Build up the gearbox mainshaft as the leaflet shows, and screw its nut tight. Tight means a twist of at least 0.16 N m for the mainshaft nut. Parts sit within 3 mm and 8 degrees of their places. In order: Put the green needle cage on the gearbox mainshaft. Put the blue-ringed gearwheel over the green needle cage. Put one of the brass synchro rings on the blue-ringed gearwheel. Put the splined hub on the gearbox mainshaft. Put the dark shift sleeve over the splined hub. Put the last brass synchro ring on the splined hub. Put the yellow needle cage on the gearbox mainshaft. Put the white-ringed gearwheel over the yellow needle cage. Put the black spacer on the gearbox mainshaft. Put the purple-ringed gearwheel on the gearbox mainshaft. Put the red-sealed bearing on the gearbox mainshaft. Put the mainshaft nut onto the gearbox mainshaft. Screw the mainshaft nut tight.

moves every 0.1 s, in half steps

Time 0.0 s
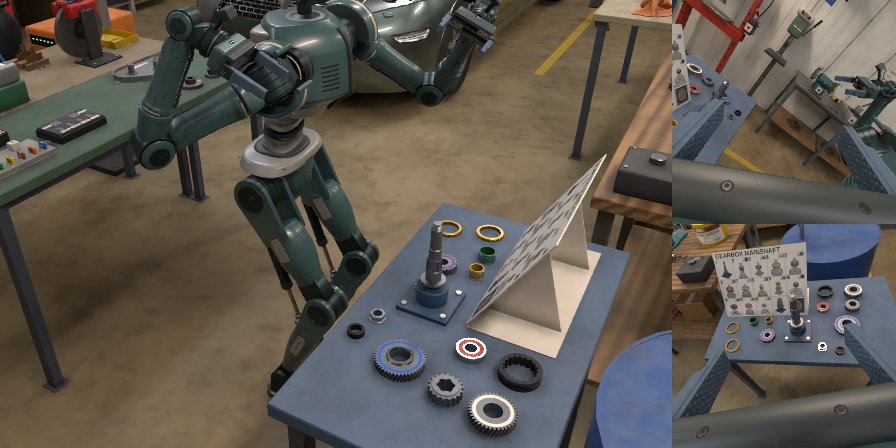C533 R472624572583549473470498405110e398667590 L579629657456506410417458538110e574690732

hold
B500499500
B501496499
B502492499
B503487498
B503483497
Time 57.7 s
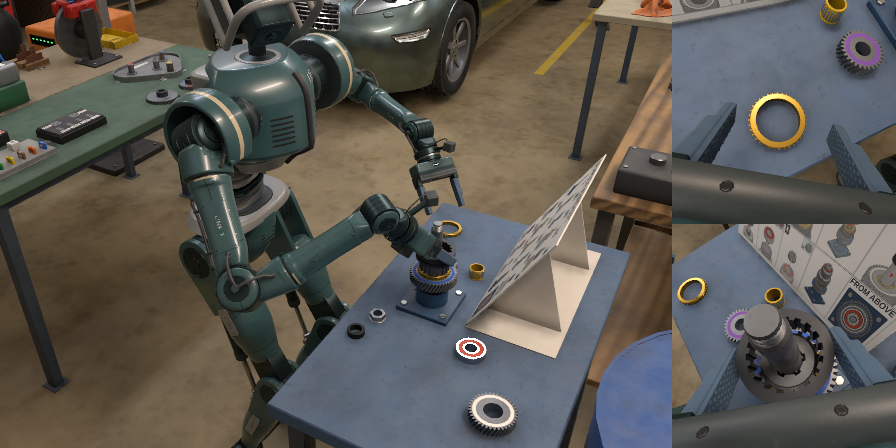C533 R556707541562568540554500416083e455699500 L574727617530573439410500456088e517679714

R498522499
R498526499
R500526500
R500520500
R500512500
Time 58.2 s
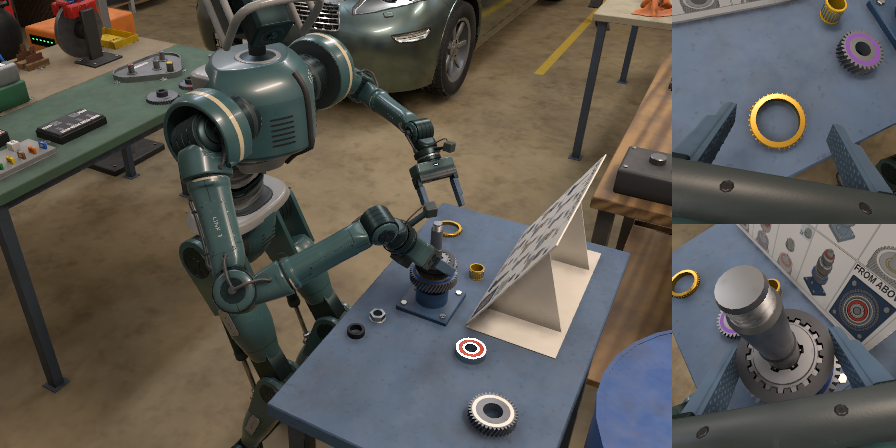C533 R556714541562568540554500416083e453701501 L574727617530573439410500456088e517679714

R500506500
hold
hold
R500498500500500500500
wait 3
R500500500500500500510
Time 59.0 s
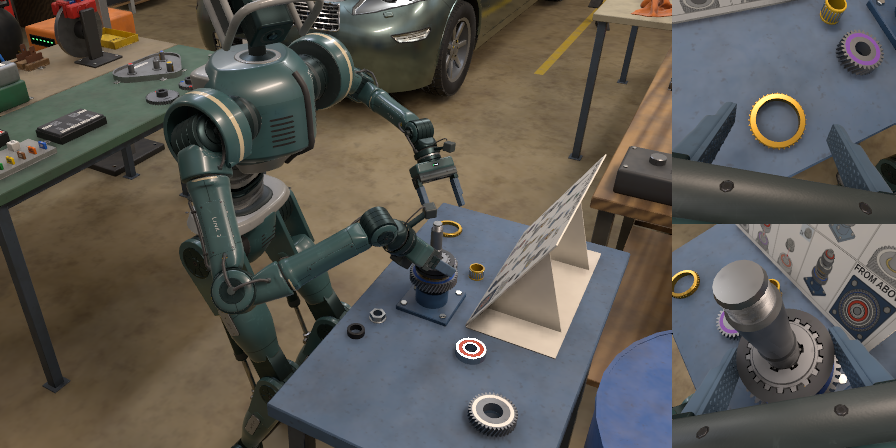C533 R556714541562567540554500416083e453701501 L574727617530573439410500456088e517679714

R500500500500500500508
hold
hold
R495496497500500500509
R481484489
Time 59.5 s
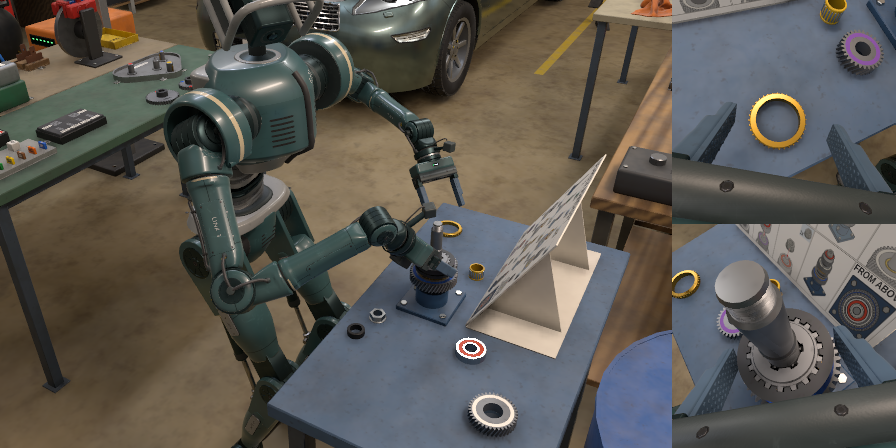C533 R555713541562567540554500416096e452701501 L574727617530573439410500456088e517679714

R468470471499504502515
R464460443499510502500
R475466419502516501500
R498488400500524500500
R519512392500530500500
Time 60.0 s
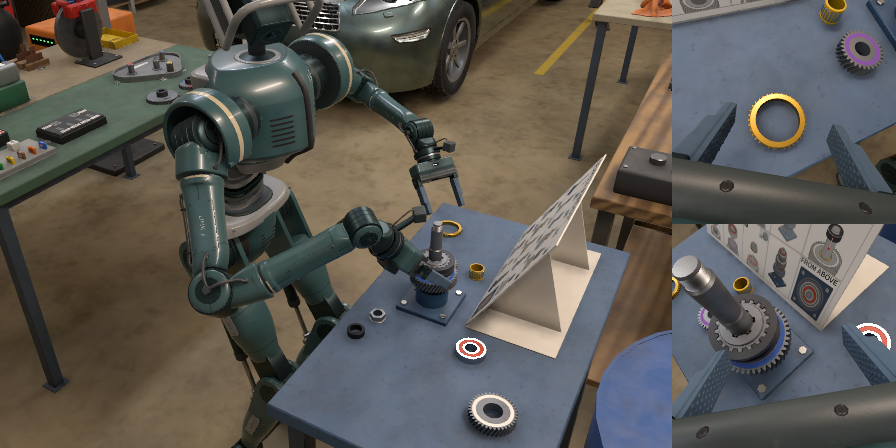C533 R550707522567568531542500409106e445696494 L573727617530573439410500456088e517679714

R529524391500534500500
R531528392500534500500
R531530392500534500500
R531532392500534500500 L502504497
R531532392498534499500 L506518490
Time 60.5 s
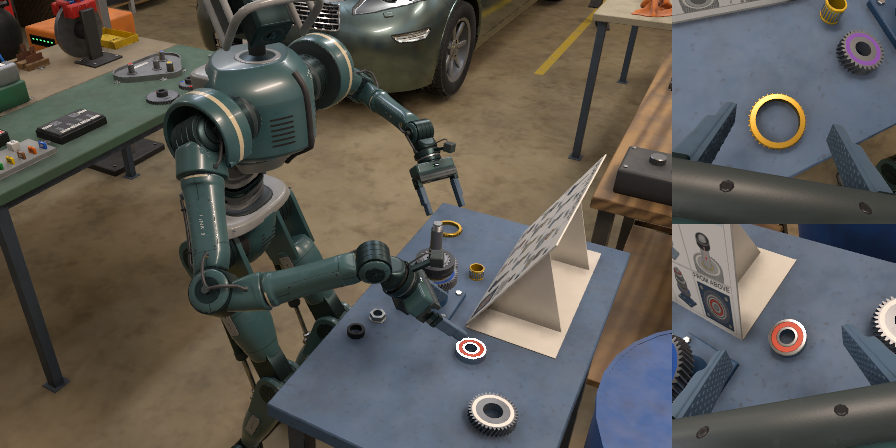C533 R558715494573568510513501401106e445696494 L574728616530573439410500456088e517679713

R531532392498534499500 L510530483
R528534393498534499500 L514540478
R527536395500532500500 L512544477501500498500
R528536397500532500500 L507540485
R525532405498530499500 L500528496500500500470
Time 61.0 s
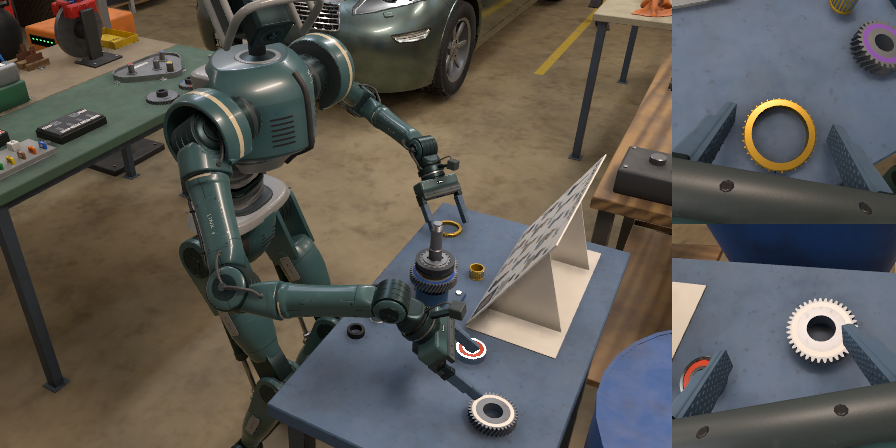C533 R566724466572568488483501401106e453694495 L576738612530573439410500456088e518688707

R518524429498524499500 L500514500
R511516455500516500500
R505506480
hold
R502498501
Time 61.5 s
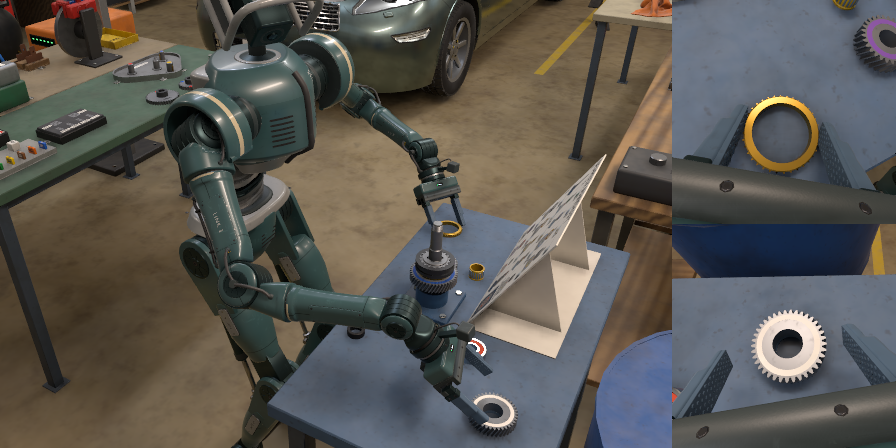C533 R568727458571568481474501403106e459693495 L576739612530573439410500456068e518689707

hold
hold
hold
L500476500
L499450497
L494424482500506500500
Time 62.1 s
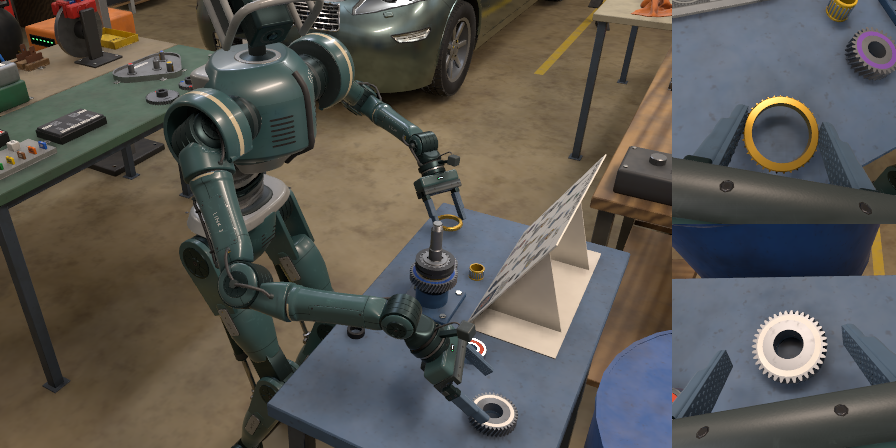C533 R568727458571568481474500403106e459693495 L576732611530573439410500456067e519687708

L490410463500510500500
L485410444500516500500
L478418428500520500500
L476424420498524499500
L475424419498524499500
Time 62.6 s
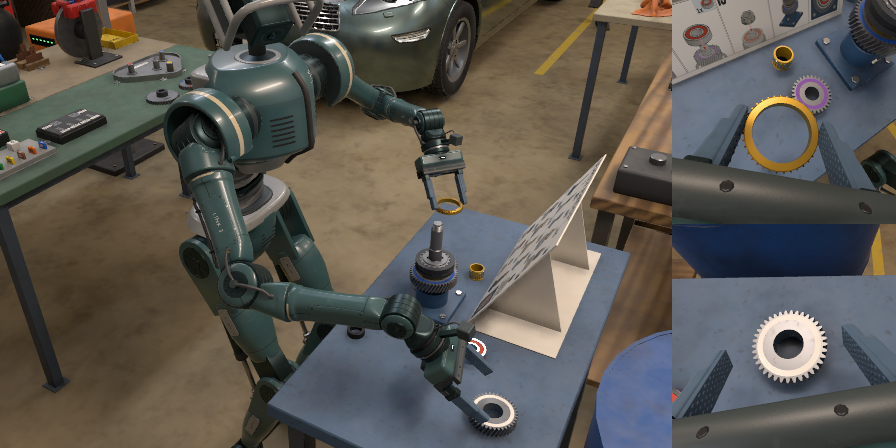C533 R568727458571568481474500403106e459693495 L571710594519573435404500472067e532688700

L476424420500524500500
L476424420500522500500
L476426420498522499500
L477426418498524499500
L476428417500524500500
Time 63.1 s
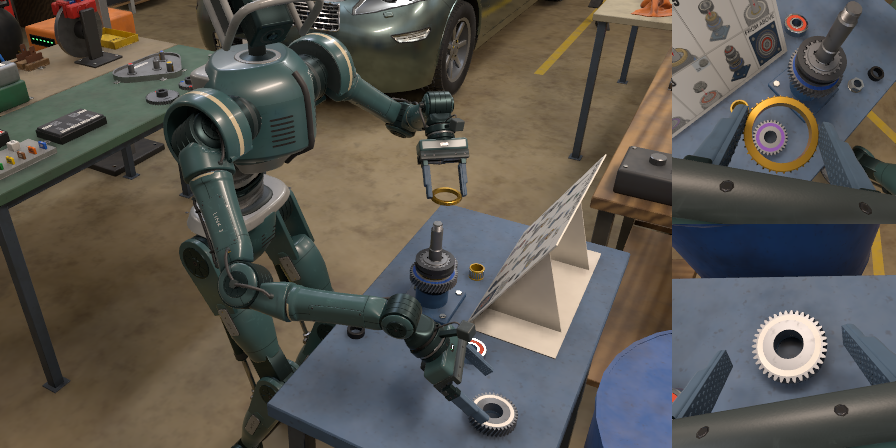C533 R568727458571568481474500403106e459693495 L564691573505573432400500493067e549691676

L474436412500522500500
L471454405498520499500
L472474401498516499500
L472490396
L474498400500504500500
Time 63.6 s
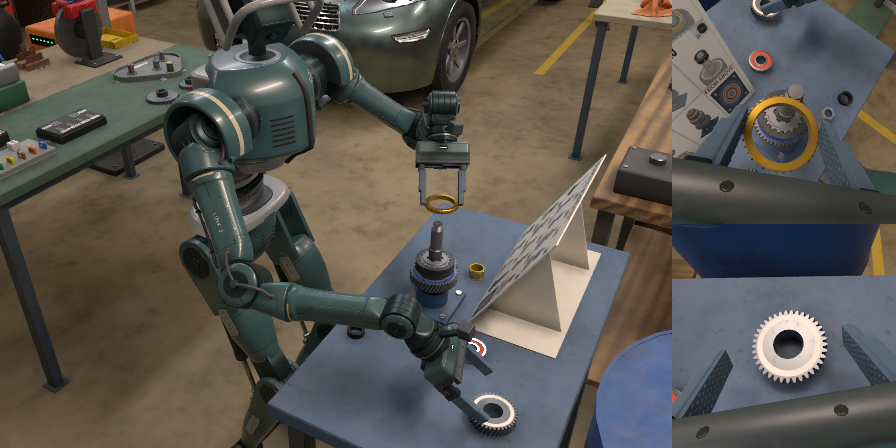C533 R568727458571568481474500403106e459693495 L557683547495574433400500507067e558687648

L479500419
L487498445
L493498473
hold
hold
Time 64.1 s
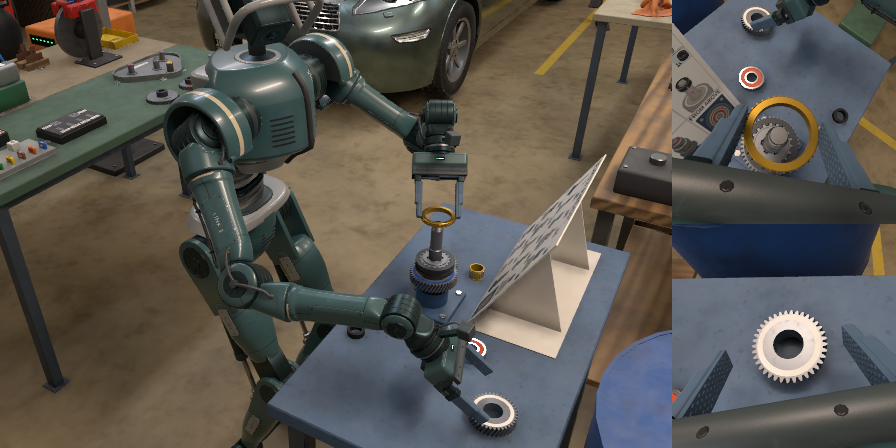C533 R568727458571568481474501403106e459693495 L554682537495574432400500508067e557686636

hold
hold
L500520500
L500542500
L502562501
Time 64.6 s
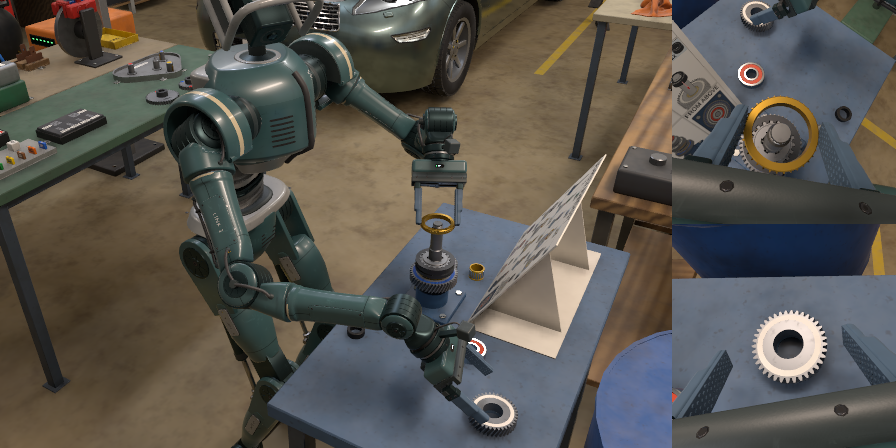C533 R568727458571568481474501403106e459693495 L554688537495574432400500507067e556688637

L502568501e476536520
L500568500
L500560500
L500546500
L500530500
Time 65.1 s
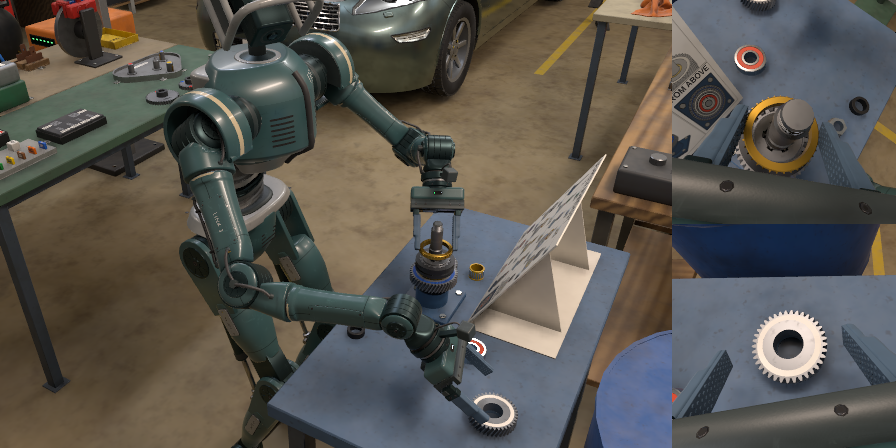C533 R568727458571568481474501403106e459693495 L555704537495574432400500508067e551695642

L500524500
L500524500
L500520500
L500514500
L500508500
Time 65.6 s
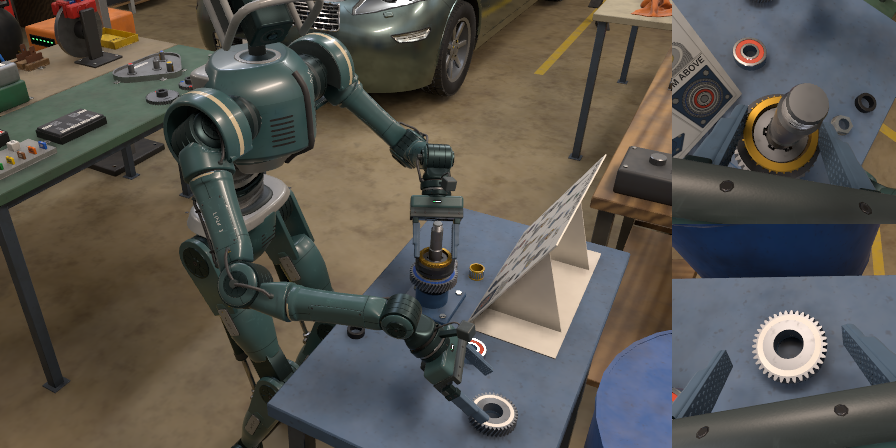C533 R568727458571568481474500403106e459693495 L555708537495573432400500507067e550697643

hold
hold
L500500500500500500500
hold
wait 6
L500500500500500500510
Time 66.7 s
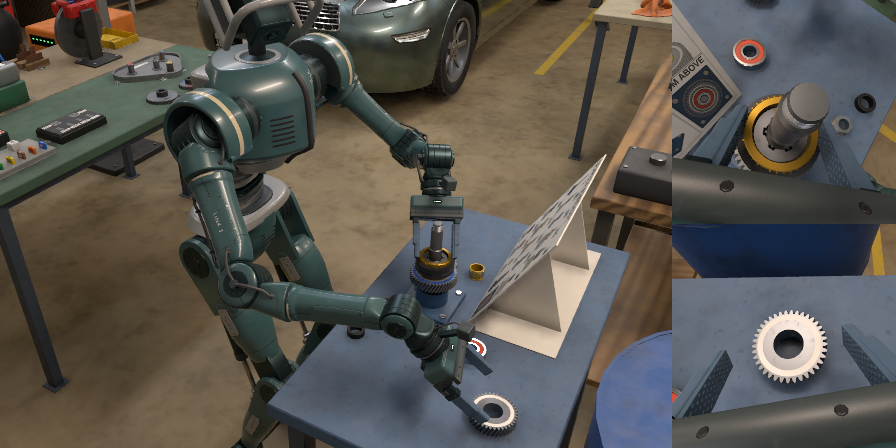C533 R568727458571568481474501403106e459693495 L555708537495573432400500507068e550697644

L500500500500500500508
hold
hold
L501496503500500500510
L501486517
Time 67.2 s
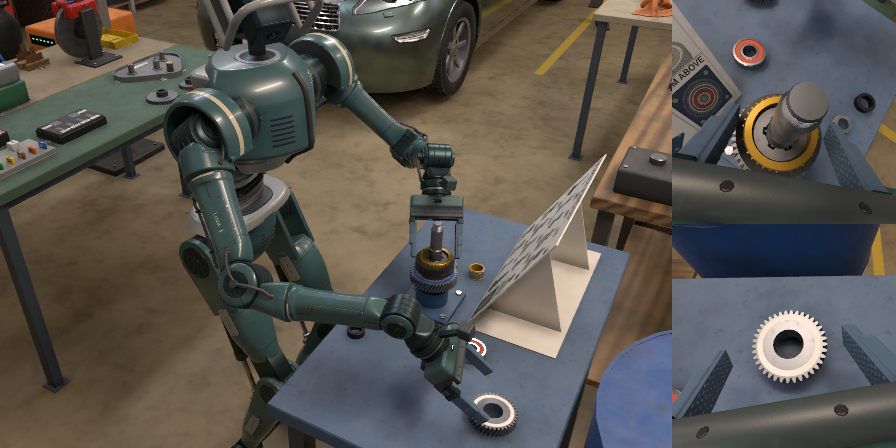C533 R568727458571568481474501403106e459693495 L555707538495573432400500507085e550697644

L507474535500500500471
L523472558
L540482573500502500500
L556514569498506499500
L564546556497506501500
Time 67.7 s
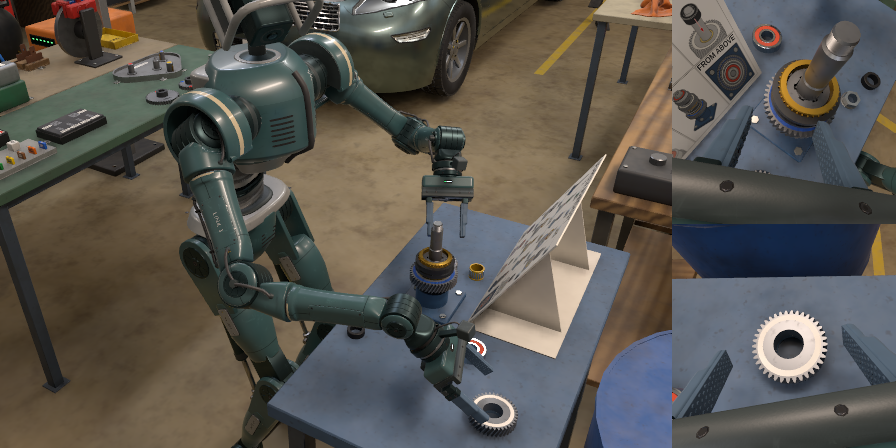C533 R568727458571568481474501403106e459693495 L564705553494573431400501510054e552694657

L570564547497506501500
L572568547497504501500
L571566546497504501500
L566562542497504501500e490506517
L550548533498504499500
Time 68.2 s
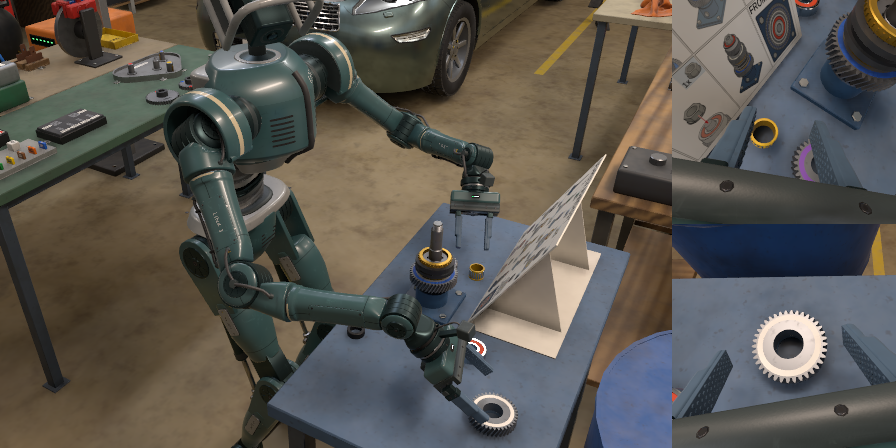C533 R568727458571568481474501403106e459693495 L582722565490570430401500514053e549694667

L533534523
L517516510
L507506504
hold
hold
L497512486500502500500
